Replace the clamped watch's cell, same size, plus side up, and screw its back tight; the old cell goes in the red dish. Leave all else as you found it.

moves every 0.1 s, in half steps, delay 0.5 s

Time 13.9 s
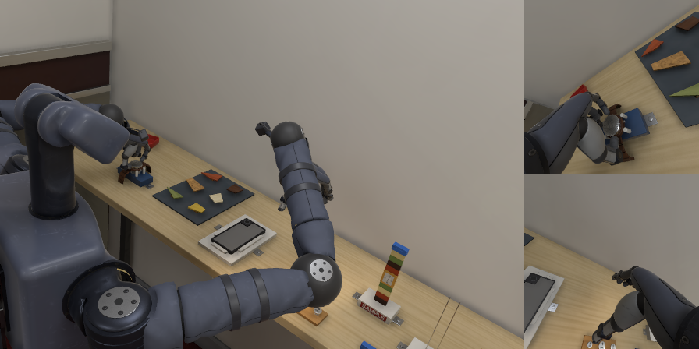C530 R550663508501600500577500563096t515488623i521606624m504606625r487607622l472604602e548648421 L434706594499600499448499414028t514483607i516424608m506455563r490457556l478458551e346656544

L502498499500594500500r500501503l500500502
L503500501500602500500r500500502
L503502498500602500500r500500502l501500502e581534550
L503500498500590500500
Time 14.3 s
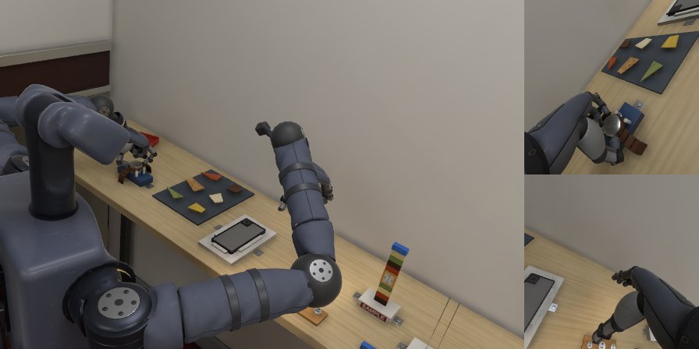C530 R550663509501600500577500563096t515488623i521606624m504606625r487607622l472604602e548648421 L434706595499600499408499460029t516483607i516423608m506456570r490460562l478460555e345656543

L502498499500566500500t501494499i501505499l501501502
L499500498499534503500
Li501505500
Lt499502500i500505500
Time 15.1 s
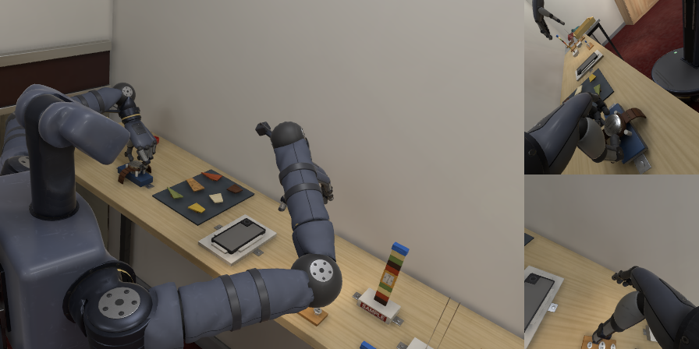C530 R550663509500600500577500563096t515488623i521606624m504606625r487607622l472604602e548648421 L435706595500600500429500570023t517480606i517427607m506456574r490460566l479461560e368666557

L496500500502410499500i501506498m500500497r500500497l501500497
L497500499500404500500t501492498i501508498m500500497r500500497l501499497
L497500499500406500500m500500497
L497500499500412500500m500500497r500500497l500500498
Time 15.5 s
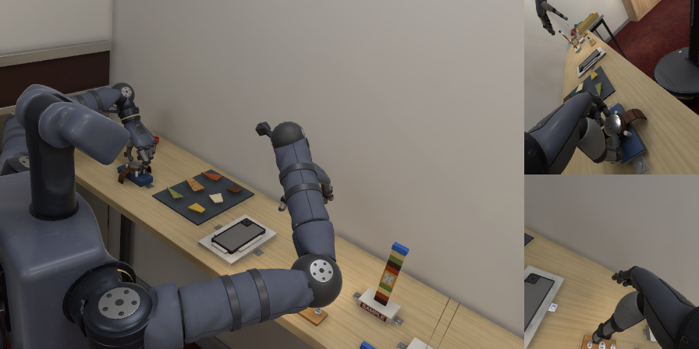C530 R550663509500600500577500563096t515488623i521606624m504606625r487607622l472604602e548648421 L435706595500600500422500562023t516481606i517429607m506456574r490460566l479461560e365666556

L499502498500416500500m500500497r500500497l500500498
L499502498502416499500m500500497l500500498
L498502497502416499500m500500497r500499497l500499498e492500495
L501502497500416500500
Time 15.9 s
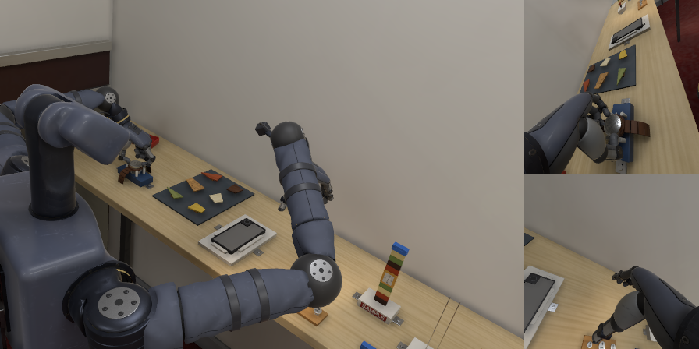C530 R550663508500600500577500563096t515488623i521606624m504606625r487607622l472604602e548648421 L434706595500600500401500512021t516479606i517429607m506456571r490460563l479461557e351660548

L501502497500412500500m500499498l500499499
L501502497500408500500m500499498r499499499l500499499
L501502497500406500500
L502502499499414503500
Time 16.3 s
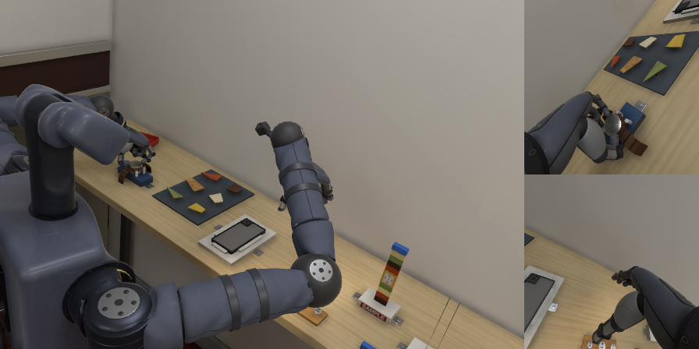C530 R550663509500600500577500563096t515488623i521606624m504606625r487607622l472604602e548648421 L434706595500600500418500443021t516478607i517429608m506456566r491460559l479460553e344655542

L502502499499430503500r500499499
L502502499501454502500t500497499i500504499r500499500
Lt501500500i500499500r500501500
L503502501498514501500t500502500i500498500r500501500
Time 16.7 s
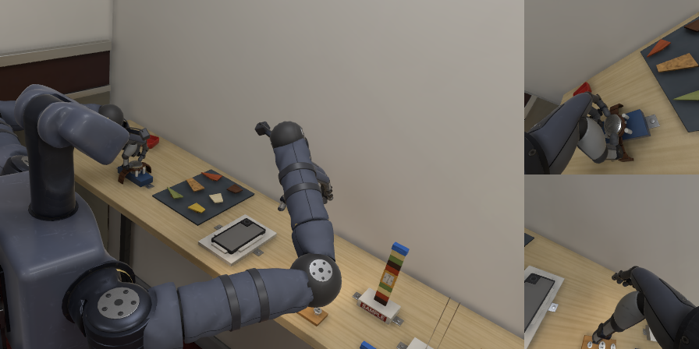C530 R550663509501600500577500563096t515488623i521606624m504606625r487607622l472604602e548648421 L433706594501600500469500405021t516478607i517429608m506455563r490459557l479459552e348658546

L501502502498546501500t500504500i500497500
L498500501500574500500t498504500i499496500
L498500501500596500500t498504501
L500498500500600500500t500502500m500501504r500500503l500501502
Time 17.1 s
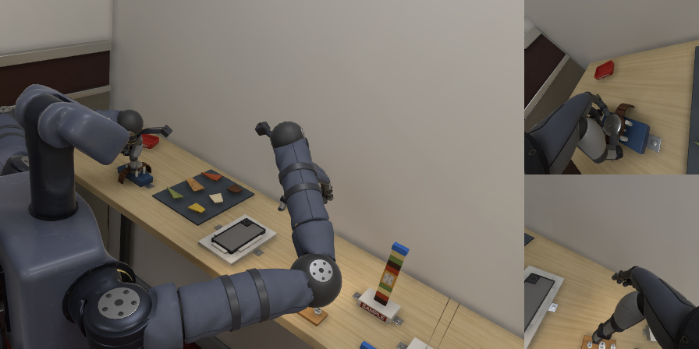C530 R550663509501600500577500563096t515488623i521606624m504606625r487607622l472604602e548648421 L433706594501600500520500402021t516478607i517429608m506455563r490458556l478459551e359664553

L501498502500594500500i500499500m500501506r500501503l500502505
L501500502501588497500m500500506r500501507
L501498502501584497500m500500506
L499498503499582498500m500500505l501500502
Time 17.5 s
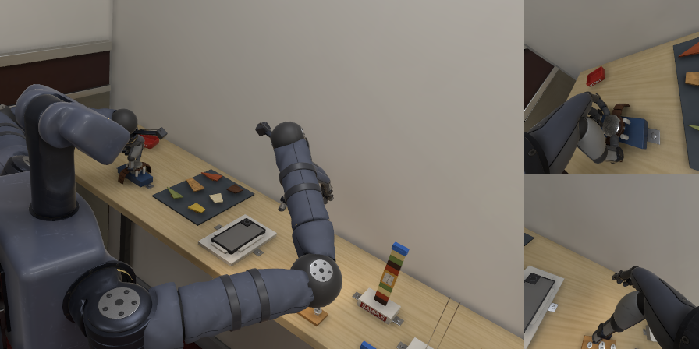C530 R550663509500600500577500563096t515488623i521606624m504606625r487607622l472604602e548648421 L434706594500600500499500400025t516481607i517426608m506455563r490459556l478459551e352661549

L501500502499582498500m500501504r500500502l501500502
L501500502502586499500r500500502
L503500501502592499500m500500502r500500502l500500502
L503500498500600500500l500500502
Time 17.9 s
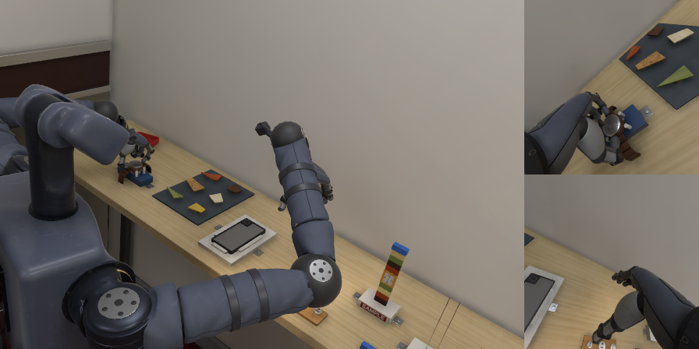C530 R550663508500600500577500563096t515488623i521606624m504606625r487607622l472604602e548648421 L434706594499600500434499425029t515483607i516424608m506456567r490460559l478460554e344655543

L503500498500604500500e576536549
L502500499500594500500
L502498499500578500500t501498500i501504500
L501500497501546502500t501495500i501505500
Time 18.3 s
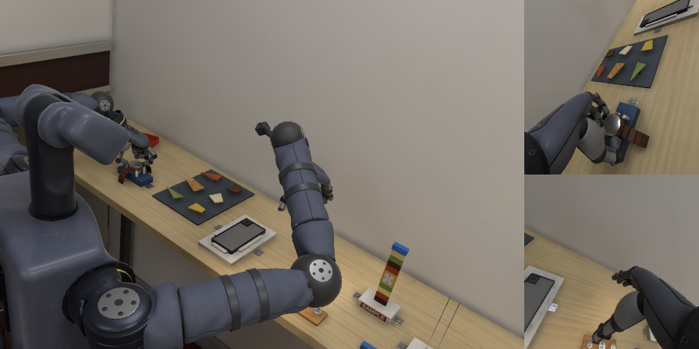C530 R550663509501600500577500563096t515488623i521606624m504606625r487607622l472604602e548648421 L434706595500600500403500477028t516483607i516423608m506456573r490460564l479461557e347658545

L500500500501516502500i501505500
Lt500496500i500505500
L499500498500496500500t500502500i500501500
L500500500501476502500t500499499i500503498m500500499l500500499
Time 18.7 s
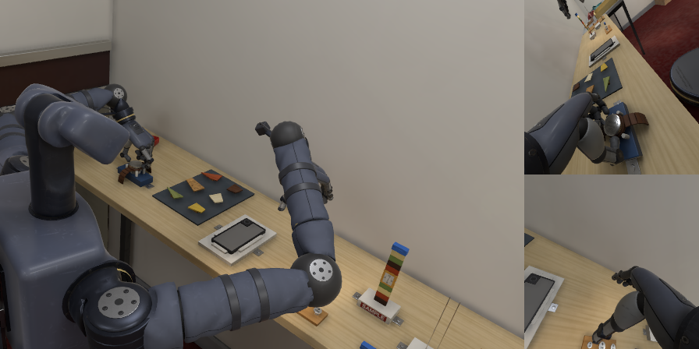C530 R550663509501600500577500563096t515488623i521606624m504606625r487607622l472604602e548648421 L434706595501600500416501554029t516483607i516423608m506456575r490460566l479461559e362665555

L498502501501452502500t501496498i501505497m500500497r500500497l500500497
L496500500500428500500t501492498i501507497l501500497
L496500500500412500500m500500497r500500497
L497500499500406500500t501493498i501508498m500500497r500500497l501499498
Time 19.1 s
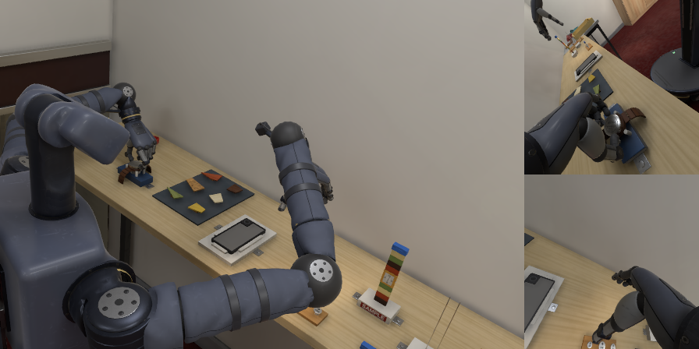C530 R550663508501600500577500563096t515488623i521606624m504606625r487607622l472604602e548648421 L435706594501600500429501570022t516479607i517428608m506456575r490460566l479461560e368667557

L497500499500406500500m500500497l501499498
L499500498501410497500m500500497r500500497l500500498
L498500497502414499500m500500497r500500497l500500498
L498500497500416500500e477488482
